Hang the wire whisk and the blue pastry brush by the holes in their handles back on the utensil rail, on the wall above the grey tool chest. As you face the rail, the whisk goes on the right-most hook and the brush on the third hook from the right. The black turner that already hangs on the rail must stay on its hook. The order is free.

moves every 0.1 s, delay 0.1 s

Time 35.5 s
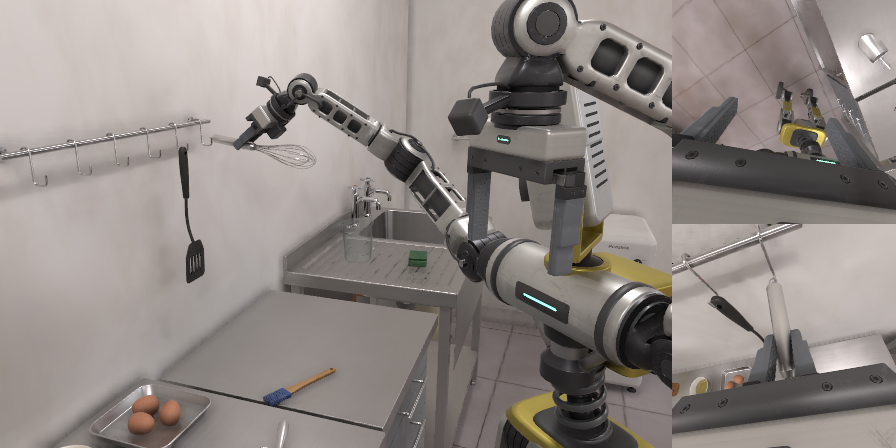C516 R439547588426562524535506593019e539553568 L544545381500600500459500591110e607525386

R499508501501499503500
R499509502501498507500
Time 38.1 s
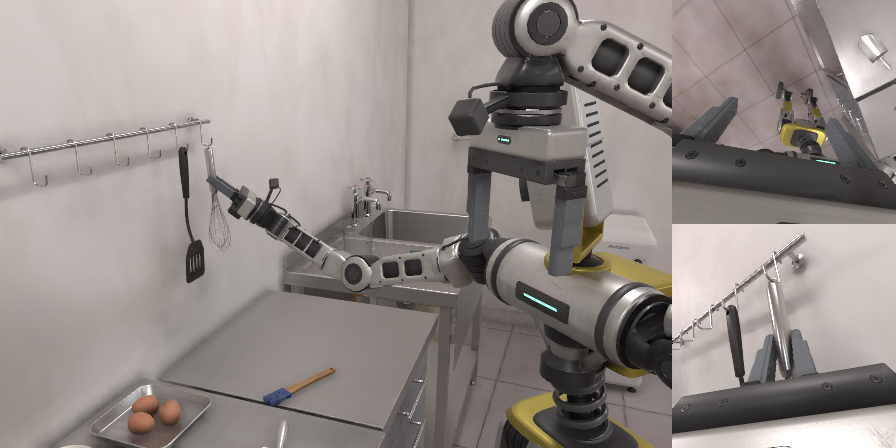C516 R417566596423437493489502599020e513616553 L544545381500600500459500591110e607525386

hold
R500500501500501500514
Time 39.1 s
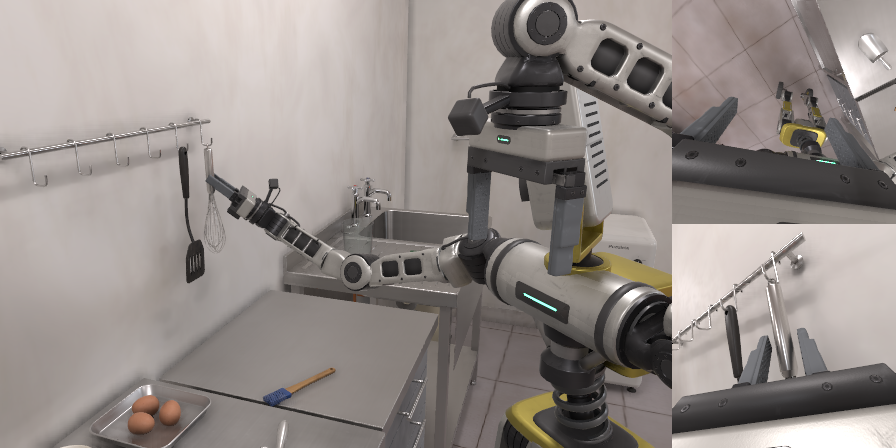C516 R417566596423437494490502599034e513616553 L544545381500600500459500591110e607525386

hold
hold
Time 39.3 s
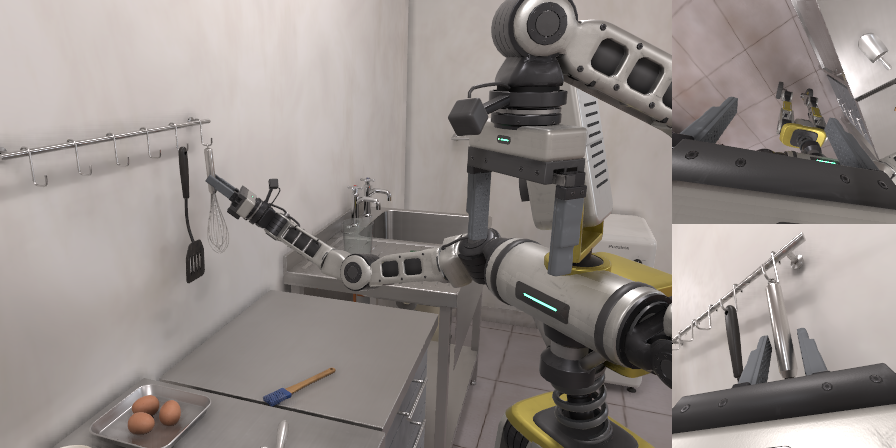C516 R417566596423437494490502599034e513616553 L544545381500600500459500591110e607525386

hold
hold
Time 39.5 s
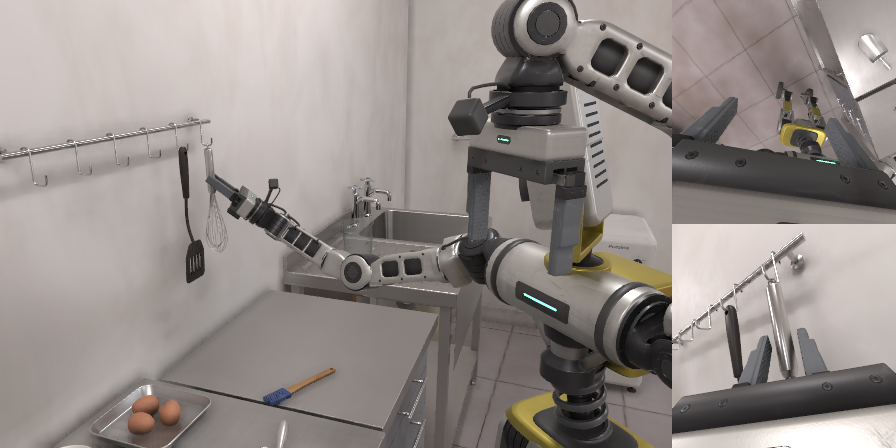C516 R417566596423437494490502599034e513616553 L544545381500600500459500591110e607525386

hold
hold
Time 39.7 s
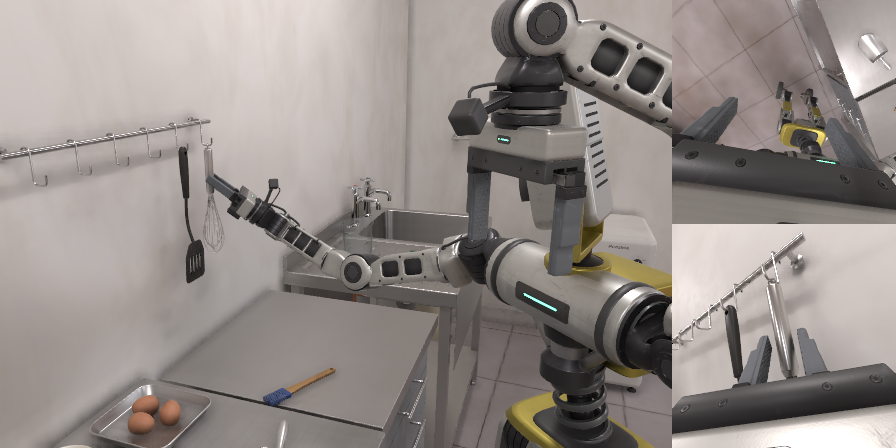C516 R417566596423437493490502599034e513616553 L544545381500600500459500591110e607525386

R510506499499500500510
R522511496499499500516
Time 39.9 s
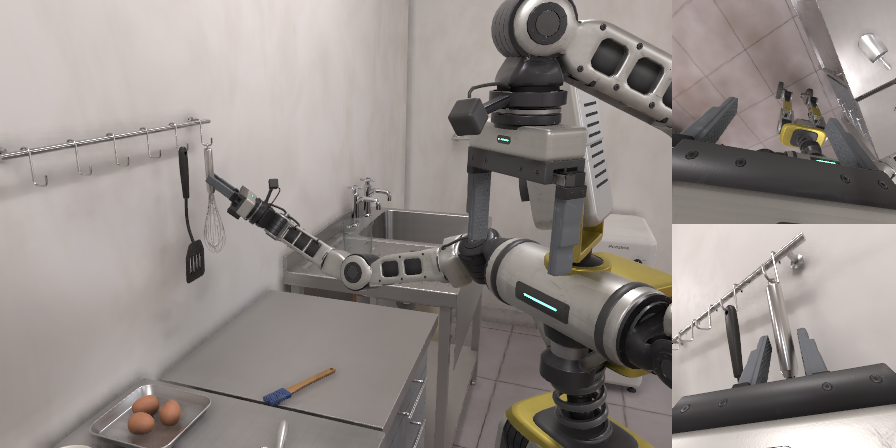C516 R417566596423437493490502599034e513616553 L544545381500600500459500591110e607525386

R533510489499498500500
R538503480498496501500
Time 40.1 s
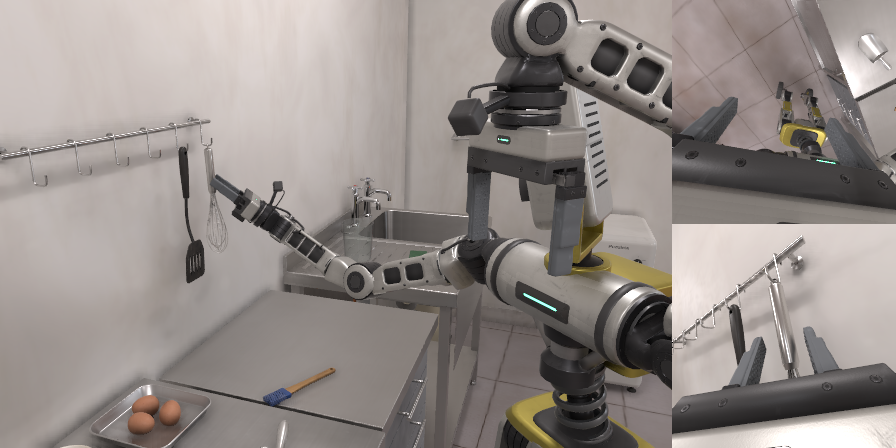C516 R422569595423437494489503599050e516623552 L544545381500600500459500591110e607525386

R525492462495489502500
R506481448491481503500
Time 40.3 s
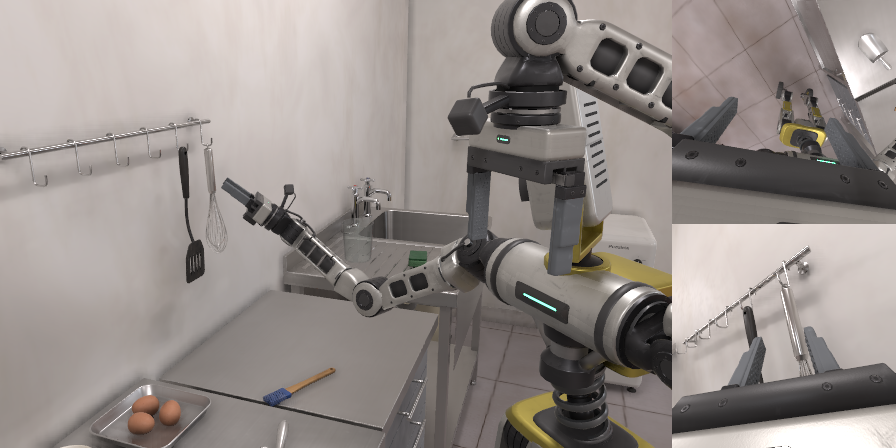C516 R430570592423437493487505599050e522633552 L544545381500600500459500591110e607525386

R492477439488476502500
R486479437487474500500e488498484
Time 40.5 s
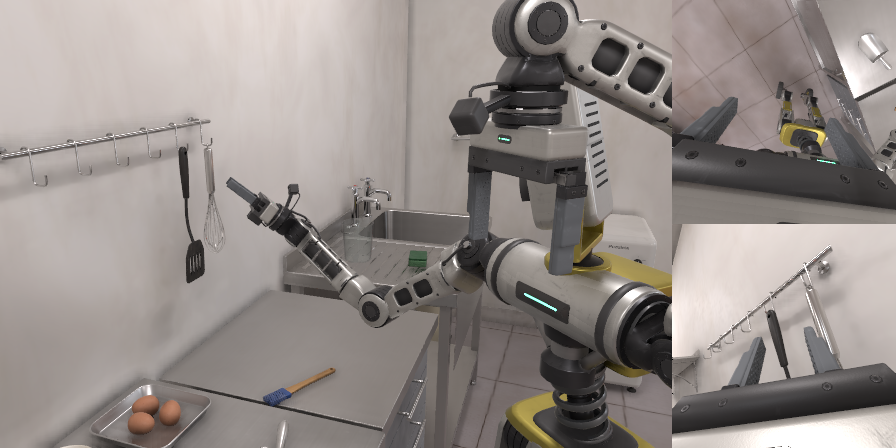C516 R432566581425435487474510596050e523636550 L544545381500600500459500591110e607525386

R484484438485474498500e487497483
R483489439484475496500
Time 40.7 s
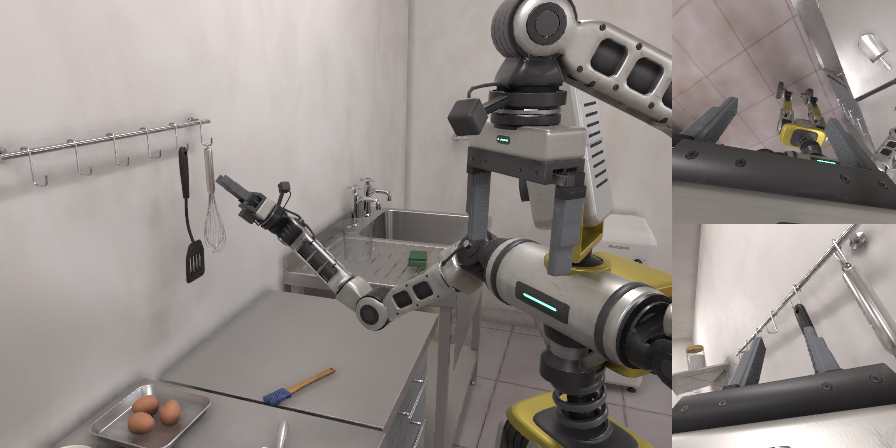C516 R429561568429433480457520588050e521636547 L544545381500600500459500591110e607525386

R482495440484476493500
R481500442483476491500
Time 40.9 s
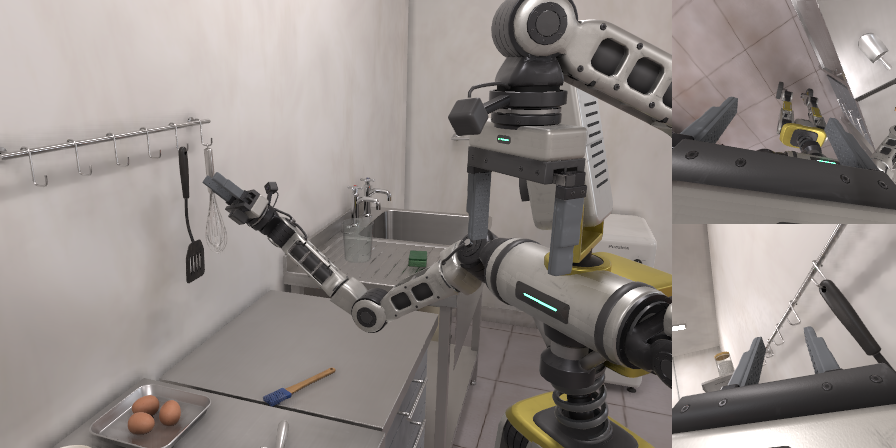C516 R426559554431432475442531575050e519635543 L544545381500600500459500591110e607525386

R480506445482478488500
R479512447483480485500
